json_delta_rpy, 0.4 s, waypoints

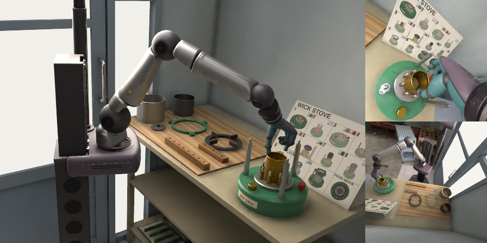R 604 -249 202, 0 0 -100, 98 21 0, 38, tips 15 10 125, 15 82 125, 7 43 74, -10 41 66, -22 39 60. Base. Camera -28 -1377 776, 23 90 -37, 97 -22 6

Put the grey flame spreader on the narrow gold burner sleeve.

{"arm": {"position": {"x": -6.9, "y": 64.9, "z": 38.1}, "rotation": {"roll": 0.0, "pitch": -0.3, "yaw": 9.3}, "grip": 0.19, "thumb": {"thumb_x": -0.1, "thumb_y": 14.8, "thumb_z": 0.1}, "index": {"index_x": 0.1, "index_y": -12.5, "index_z": 0.2}, "middle": {"middle_x": 0.0, "middle_y": 0.0, "middle_z": 0.1}, "little": {"little_x": 0.2, "little_y": -0.1, "little_z": 0.1}}}
